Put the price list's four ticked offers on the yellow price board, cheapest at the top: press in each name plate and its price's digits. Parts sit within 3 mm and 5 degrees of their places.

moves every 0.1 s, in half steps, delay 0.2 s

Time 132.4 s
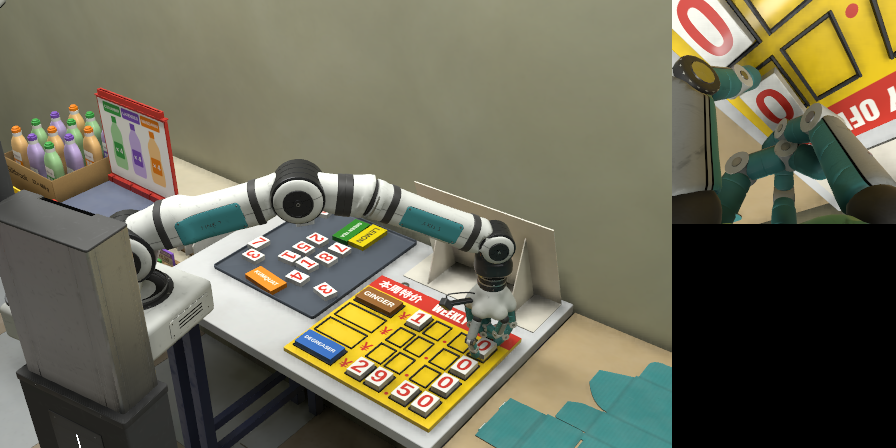C531 R571780594500600499566501575042t500456647i486504618m511518646r487518646l520507591e475683592

R496494498
R494496497500496500500
R493500495498494500500
hold
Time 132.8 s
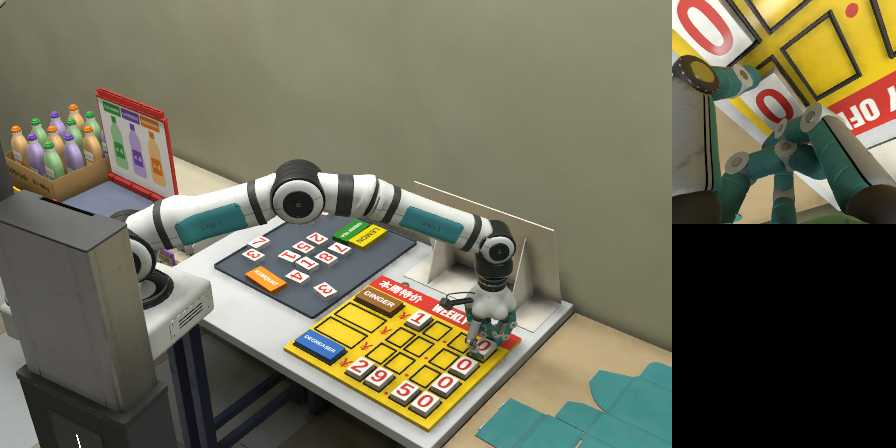C531 R571779594499600499566501575042t500456647i486504618m511518647r487517646l520507591e475682592

R496502500
hold
hold
Rt500499500m501498500r502498500
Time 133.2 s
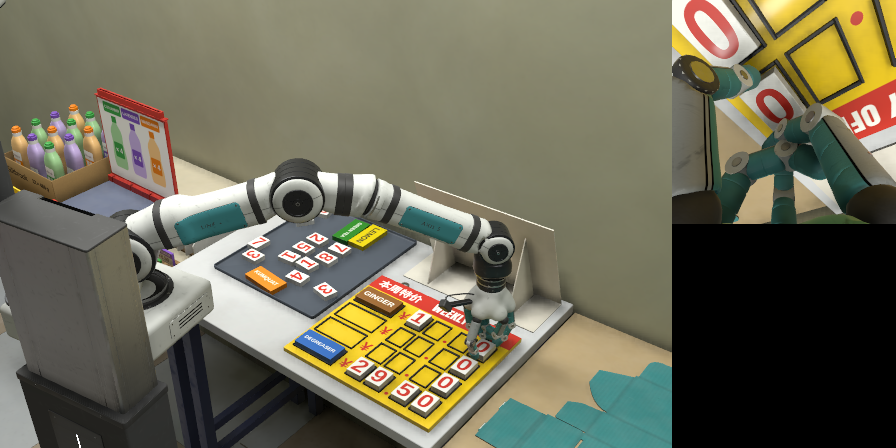C531 R570780593499600498564502577042t500456647i486504618m511518646r487517646l520507591e475682592

Rm502497501r503497501
Rt500495500m505502501r499503501
Rt500493499m506506500r496506499
Rt500493499m507509499r493509499
